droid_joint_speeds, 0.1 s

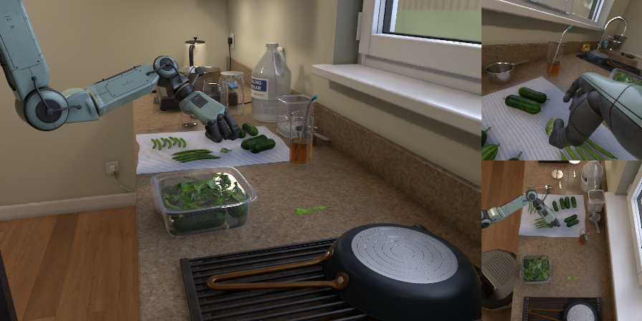R joints 18 4 101 -41 -82 96, 528 -295 961, 38 -20 -90, -33 -94 6, 28, tips 22 24 129, 22 89 131, 8 53 90, -14 48 80. Torso joints 790. Camera -433 -917 1330, 80 48 -36, 51 -86 0

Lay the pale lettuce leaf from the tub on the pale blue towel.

[-0.03, -0.05, 0.55, 0.01, -0.40, -0.31, 0.76, 0.000, 0.000, 0.000, 0.000, 0.000, 0.000, 0.000, 0.000, 0.000, 0.000, 0.000, 0.000, 0.000]
